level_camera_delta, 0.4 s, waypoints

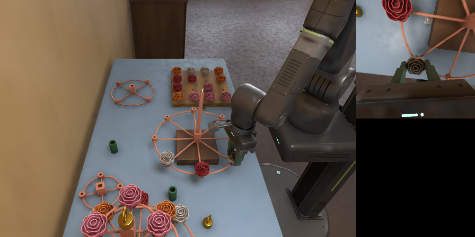R 192 634 513, 0 100 0, -26 0 97, 42. Base. Camera 727, 1 68 73, 100 -2 0

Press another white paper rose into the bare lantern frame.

R499500500501500501513 B500500500
